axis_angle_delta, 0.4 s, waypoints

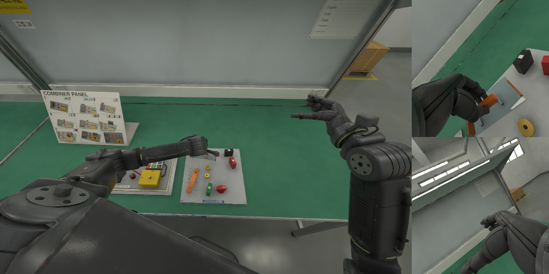R 539 -109 1281, 42 87 -25, 91 -41 9, 81, tips 13 -10 103, 18 89 104, 3 90 105, -11 90 102, -24 88 86. L 508 193 930, -1 3 -100, -97 -24 0, 8, tips 13 -27 104, 22 -47 105, 6 -47 105, -8 -33 49, -18 -33 44. Base. Camera 126 28 1548, 59 23 -77, 37 -93 0

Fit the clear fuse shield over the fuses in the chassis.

right position: 0.0 0.0 0.0
left position: -3.2 5.7 3.4; rotation: 0.30 0.14 -0.94 18.3; gripper: 0.0; thumb: 0.5 -3.6 -2.1; index: -0.6 1.7 -0.9; middle: -0.2 1.9 -1.1; ring: 0.0 -0.1 -0.2; little: 0.0 -0.1 -0.1
base: 0.0 0.0 0.0
